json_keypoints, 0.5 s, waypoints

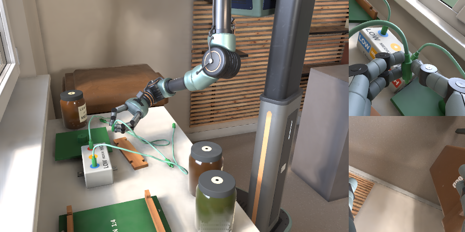R 428 -366 254, 0 0 -100, 0 100 0, 126, tips 0 -75 146, 12 74 147, -12 74 147. L 237 576 122, -5 96 -26, 90 16 41, 6, tips 0 13 144, 12 -10 146, -12 -12 146. Base. Camera -538 1177 604, 59 -69 -42, -76 -65 1
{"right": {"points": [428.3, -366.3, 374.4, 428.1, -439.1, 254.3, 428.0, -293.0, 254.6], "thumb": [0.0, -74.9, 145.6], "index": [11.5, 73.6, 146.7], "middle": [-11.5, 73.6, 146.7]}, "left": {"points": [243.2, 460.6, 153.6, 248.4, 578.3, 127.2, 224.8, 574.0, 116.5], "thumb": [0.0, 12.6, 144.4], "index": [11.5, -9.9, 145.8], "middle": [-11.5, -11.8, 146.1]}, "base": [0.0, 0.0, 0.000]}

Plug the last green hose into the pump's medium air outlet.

{"right": {"points": [428.2, -366.0, 374.4, 427.9, -438.9, 254.4, 427.9, -292.8, 254.5]}, "left": {"points": [171.3, 536.6, 129.5, 210.7, 650.2, 123.5, 191.3, 655.1, 122.1], "thumb": [0.0, -20.2, 123.3], "index": [11.5, 15.0, 132.0], "middle": [-11.5, 15.2, 132.2]}, "base": [0.1, 0.0, 0.000]}
